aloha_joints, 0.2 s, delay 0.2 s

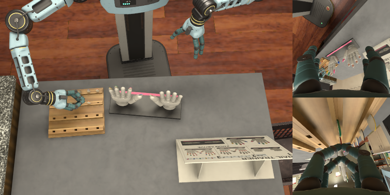R joints 79 72 -107 78 -35 71 -6, 442 -324 74, -5 75 -66, -98 9 18, 0, tips 19 -5 129, 19 7 131, -19 5 130, -19 -5 131. L joints 85 70 -60 138 104 -93 -74, 343 173 276, 15 -21 -97, 81 58 0, 112, tips 18 66 131, 19 -66 131, -19 -66 131, -19 66 131. Torso joints 717. Base. Camera 994 -103 1445, -35 6 -93, 16 99 0
[1.483, 1.215, -1.053, 2.417, 1.810, -1.623, -1.291, 1.00, 0.018, 0.066, 0.131, 0.019, -0.066, 0.131, -0.019, -0.066, 0.131, -0.019, 0.066, 0.131, 1.387, 1.255, -1.864, 1.358, -0.609, 1.241, -0.109, 0.00, 0.019, -0.005, 0.129, 0.019, 0.007, 0.131, -0.019, 0.005, 0.130, -0.019, -0.005, 0.131, 0.717, 0.000, 0.000, 0.000]

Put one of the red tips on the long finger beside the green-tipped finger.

[1.484, 1.214, -1.053, 2.417, 1.810, -1.623, -1.291, 1.00, 0.018, 0.066, 0.131, 0.019, -0.066, 0.131, -0.019, -0.066, 0.131, -0.019, 0.066, 0.131, 1.429, 1.290, -1.845, 1.400, -0.634, 1.271, -0.057, 0.00, 0.019, 0.020, 0.112, 0.019, -0.032, 0.098, -0.019, -0.032, 0.098, -0.019, 0.033, 0.098, 0.717, 0.000, 0.000, 0.000]
